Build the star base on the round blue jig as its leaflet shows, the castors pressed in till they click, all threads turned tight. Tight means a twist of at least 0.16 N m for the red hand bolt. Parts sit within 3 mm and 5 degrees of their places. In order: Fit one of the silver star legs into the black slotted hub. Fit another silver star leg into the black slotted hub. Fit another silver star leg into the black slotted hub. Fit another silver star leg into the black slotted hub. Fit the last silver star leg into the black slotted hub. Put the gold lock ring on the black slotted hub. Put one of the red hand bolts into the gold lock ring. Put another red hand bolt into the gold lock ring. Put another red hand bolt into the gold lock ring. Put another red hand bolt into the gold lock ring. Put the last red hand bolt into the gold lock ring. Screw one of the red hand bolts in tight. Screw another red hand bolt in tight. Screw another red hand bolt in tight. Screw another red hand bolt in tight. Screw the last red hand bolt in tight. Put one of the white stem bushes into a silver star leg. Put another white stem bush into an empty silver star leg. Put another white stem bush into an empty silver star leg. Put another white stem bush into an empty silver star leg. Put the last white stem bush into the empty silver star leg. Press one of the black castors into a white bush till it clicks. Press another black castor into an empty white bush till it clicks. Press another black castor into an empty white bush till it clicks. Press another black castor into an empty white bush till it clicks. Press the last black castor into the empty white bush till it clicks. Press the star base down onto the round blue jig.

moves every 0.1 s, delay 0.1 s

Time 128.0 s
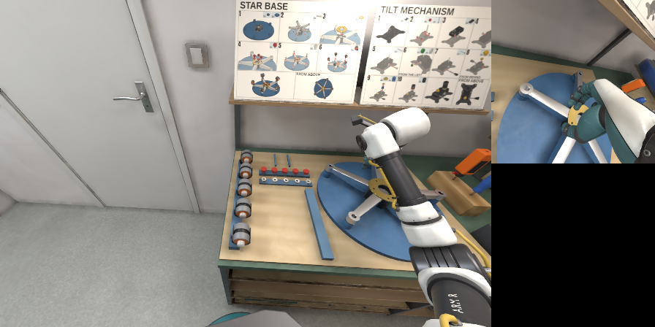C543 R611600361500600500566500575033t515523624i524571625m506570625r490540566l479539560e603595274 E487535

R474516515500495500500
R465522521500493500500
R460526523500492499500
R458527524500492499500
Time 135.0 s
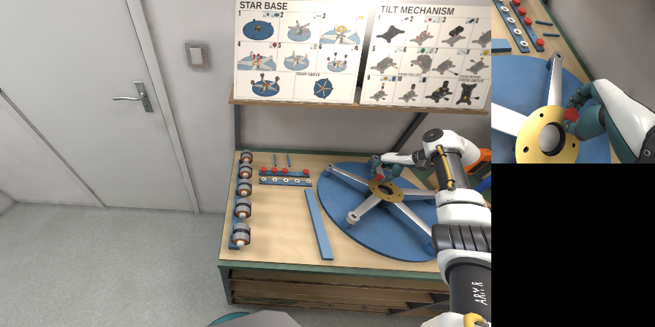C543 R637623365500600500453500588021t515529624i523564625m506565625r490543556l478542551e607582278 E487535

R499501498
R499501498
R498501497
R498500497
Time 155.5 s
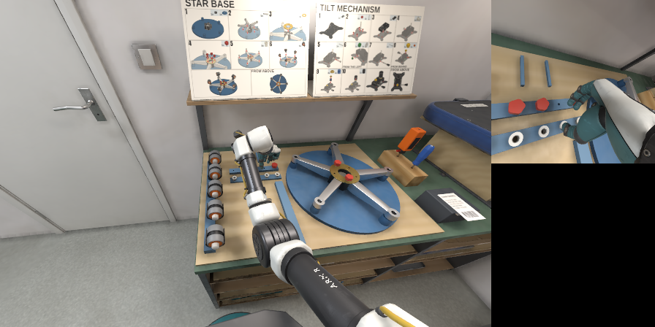C543 R522630391500600499547500588033t515523624i524571625m507571626r490540566l479539559e521607293 E487535

R449510512501484500500
R461508509501487500500
R475505506500492501500
R489501502500496501500
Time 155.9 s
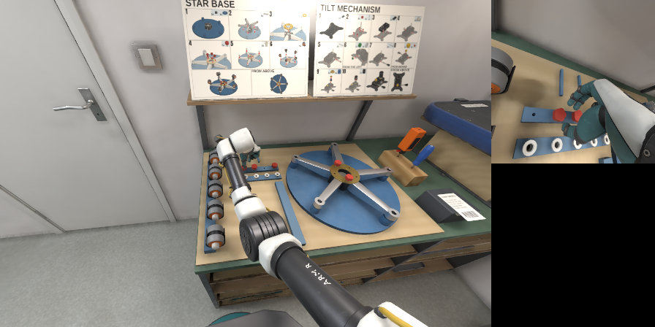C543 R504634396501600500528500596033t515523624i524571625m507571626r490540566l479539559e513601294 E487535

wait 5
R500498499
hold
hold
R500504499501496500500
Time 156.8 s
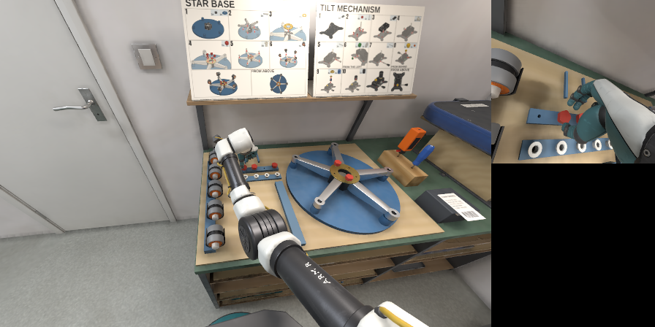C543 R502635396500600500526500597033t515523624i524571625m507571626r490540566l479539559e512599295 E487535

R500510499501493500500
R500516499500494500500
R499515499
R499509499
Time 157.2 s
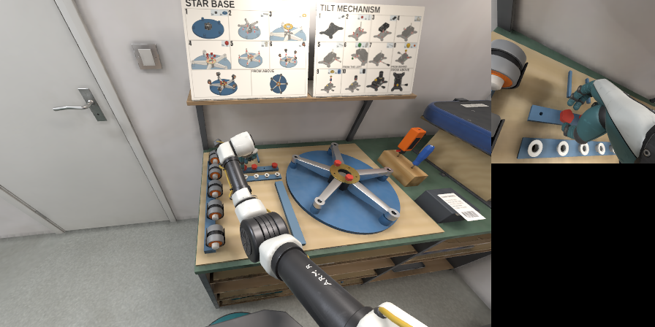C543 R502639396500600500520500598033t515523624i524571625m507571626r490540566l479539559e514601294 E487535

hold
hold
Rt500504500i500495500m500494500
hold
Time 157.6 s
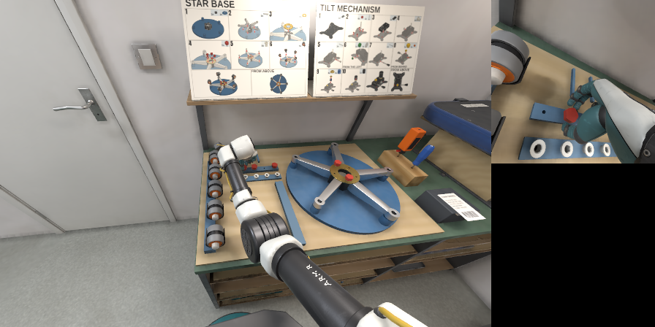C543 R502641396500600500519500598032t515523624i524571625m507571626r490540566l479539559e514602294 E487535

Ri500495500
Rt500503500i500497500
Rt500507498i499497499m499495498
Rt502525491i498488496m499487494r500501498l500500498
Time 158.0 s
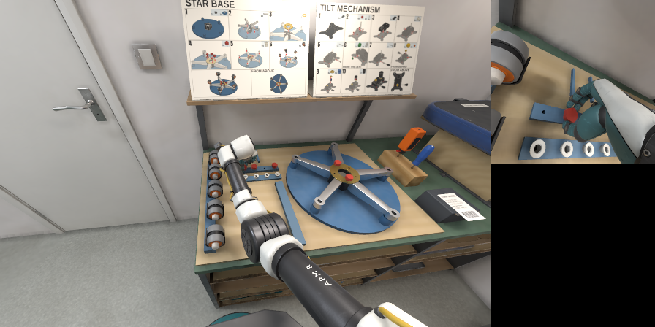C543 R502641396500600500519500598024t515527624i524565625m507566626r490540566l479539559e514602294 E487535

R500497498t504539482i497481492m499479490r500500497l501500497
R500489498t504537483r500500497
R500479498500499500500t504535484i498482493r500500497l501501497
R506469498500498499500t503532486i498484495m498482492r500500497
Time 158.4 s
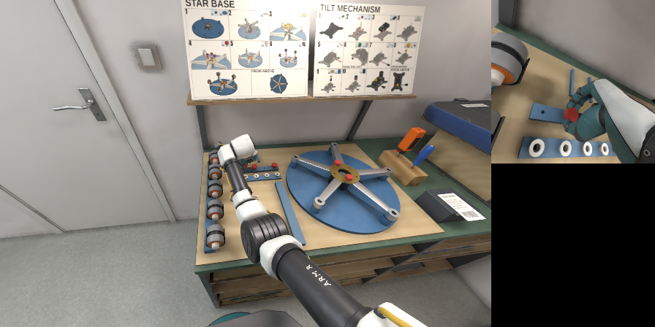C543 R503639396500600500519500598019t516530623i523563624m507564625r490540563l479539556e514602294 E487535

R516466496500496499500t502527490i499488496m498485494r500500497l500500498
R533475492500492500500t502521493i499490497m499488495r500500497l500500498
R546488489500489500500t501516495i499493498m500490496l500500498
R554494488500487500500t501512497i499495499m500492497r500501497l500501498
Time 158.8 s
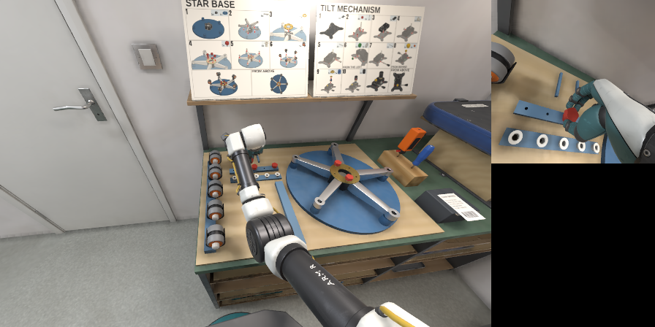C543 R512629394500600500511500599019t515529624i524563625m507564625r490540559l479540553e517603295 E487535

R555492488500486500500t501509498i499496499m499493498
R555491487500486500500t501508498i499497499m499494498l500501499
R554491487500487500500i499498499r499501499l500501499
R554490487500487500500t500511497i499497499
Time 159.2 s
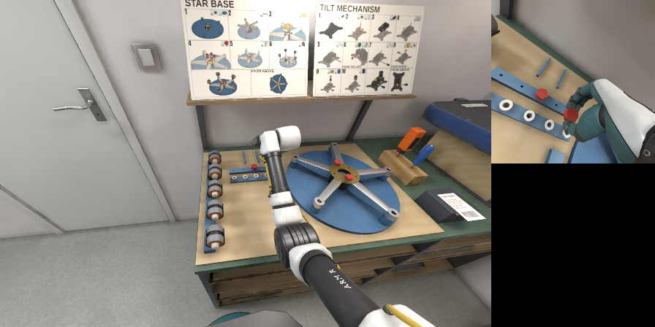C543 R534626389500600501492499600021t515528624i524563625m506564625r490541557l478541551e535611293 E487535

R554490488499487500500t501515496i499494499m500492497r500502499
R555490488499487500500t501520494i499491498m500489496
R555491488500487500500t501521493i499490497m500488495
R554491487500487500500
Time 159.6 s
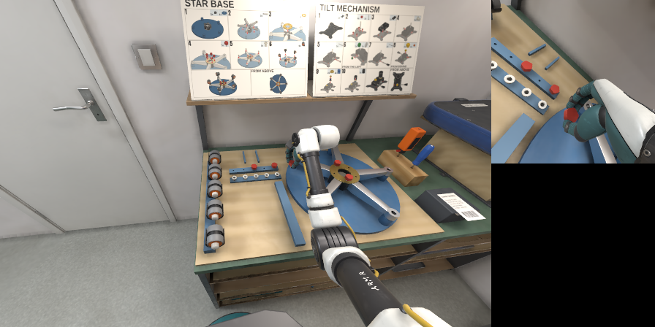C543 R557623385500600500474500596020t515529624i523563625m506564625r490543556l478542551e558611292 E487535

R553490487500486500500t501518495i499492498m499489496
R554490487500486500500t501516495i499493498
R554491487500487501500t501515496i499494498m500491497
R552491488500488501500t501512497i499495498m500492497
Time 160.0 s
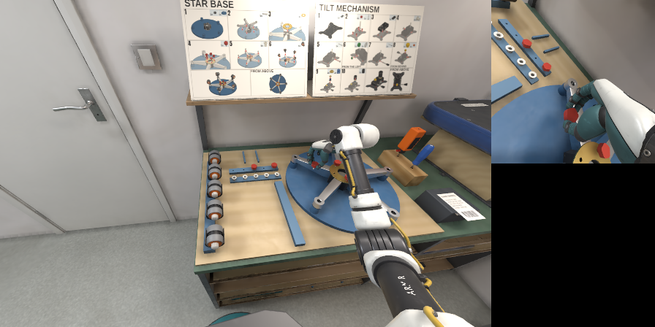C543 R579620380501600500455500589020t515528624i524563625m506564625r490543556l478542551e582605287 E487535

R550492489500488500500t500510498i499497499m500493498
R536498492500491500500t500508498m500494498
R521505494500494500500i500498500
R508506496t500507498m500495498
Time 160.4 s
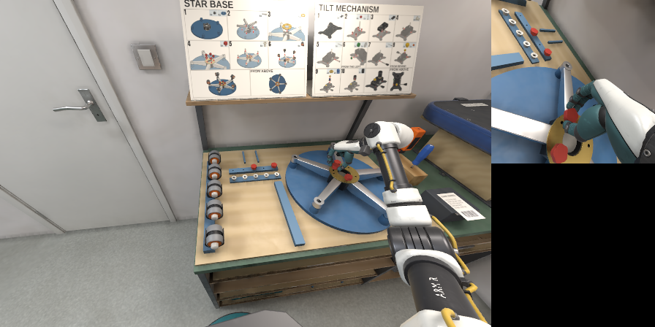C543 R596619376500600500443500582021t515528624i523563625m507564626r490543556l478542551e595595284 E487535

Rr499500501
Rl500500501
Rt501508498
R499498499t501510498i499497499m499494498
Rt501511498r500500499l501500500
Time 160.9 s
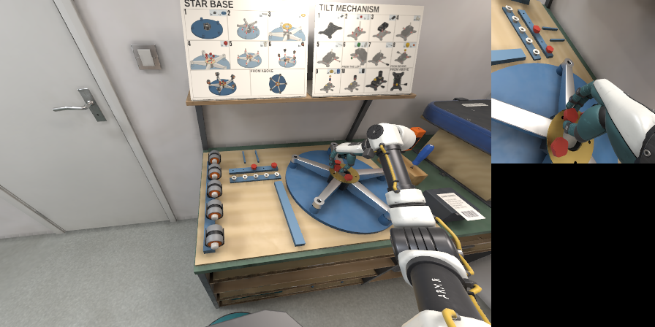C543 R598621376500600500442500581021t515527624i524563625m507564626r489543557l478542552e596594283 E487535

R498500500i499496499
R497502499l500500499
R497503499500500501500t500509498i500497499
R499503499t500506498i500498499m500495498
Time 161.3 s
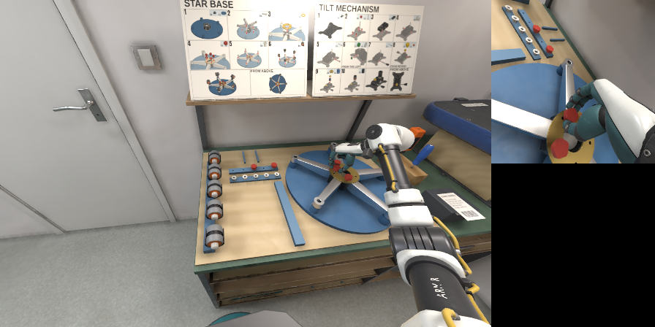C543 R598621376500600500442500581021t515528624i523563625m506564626r490543556l478542551e595595283 E487535

R499504499500500500500t500505499r500500501l501500501
R499505498t500504499i500499500m500496499r500499502l501499502
R499503498t500509498i500498499m500495498
R499501499t501513497i499497499m500494498
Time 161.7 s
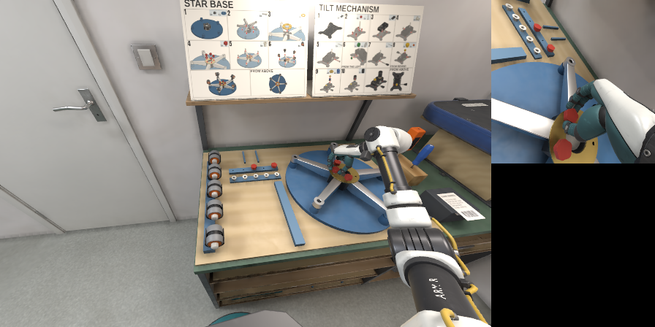C543 R597624376500600500442500581022t515526624i524563625m506563626r490542557l478541552e595596283 E487535

Rt501512497r500501499l500501499
Rt501513497
Rt501514496i500496499m500493497r500501498
Rt501515496
R499500499500503500500
R500499499500519500500m500493498
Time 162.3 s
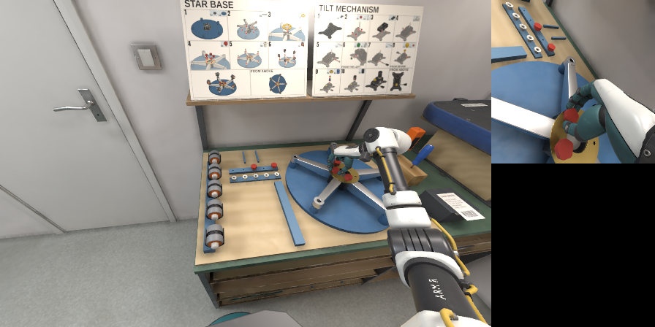C543 R598624376500600500442500581020t515527624i524562625m506563625r490543556l478542551e595596283 E487535

R500499500500536500500
R500500500500547500500
R500500500500551500500t500513497
R500499500500551500500
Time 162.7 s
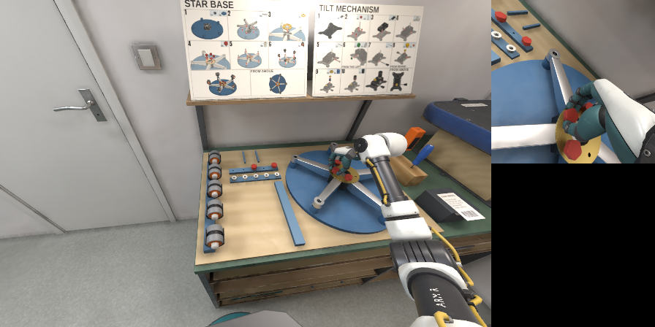C543 R598624377500600500479500598020t515528624i524562625m507563625r490543556l478542551e596601278 E487535

R501499499500551500500t500512497i499497500m499494498
R501499499500551500500t501511497i499498500
R501499498500552499500t501510498i499499500
R501499498499552499500t500508498m500496498
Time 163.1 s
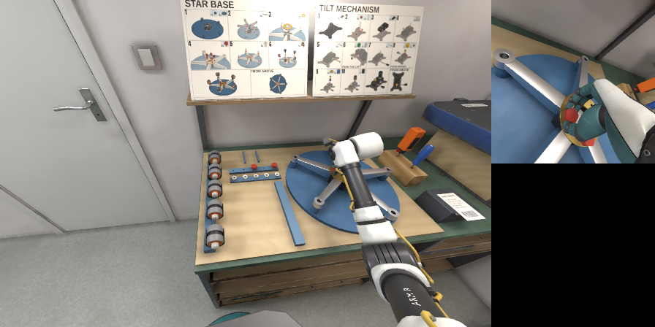C543 R598624377499600500548500588021t515527624i524562625m506563625r490543556l478542551e583609282 E487535

R501499498499552499500t500507499i500499500m500496499
R501499498499552499500i500499500m500497499r500500501l501500501
R501499497499551499500
R500498497500548499500t500507498i500500499r500499502l501499501
